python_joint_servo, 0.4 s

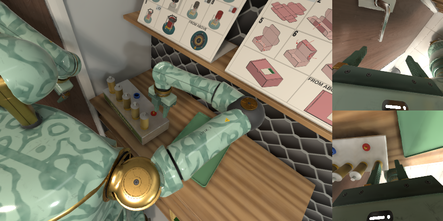R joints 118 44 -105 118 132 -99 125, 426 -175 197, -1 0 -100, -39 -92 0, 38. L joints 159 21 -131 138 156 -108 103, 309 250 283, 2 67 -74, -25 -72 -65, 110. Torso joints 289. Base. Camera -32 -308 772, 63 15 -76, 32 -94 8
right.servo_j([2.058, 0.767, -1.827, 2.066, 2.303, -1.731, 2.186])
right.gripper.move(0.038)
left.servo_j([2.782, 0.359, -2.292, 2.410, 2.723, -1.892, 1.801])
left.gripper.move(0.110)
torso.move(0.289)
base.move(0.000, 0.000, 0.000)

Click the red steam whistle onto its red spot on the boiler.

right.servo_j([1.913, 0.960, -1.857, 2.011, 2.121, -1.688, 1.986])
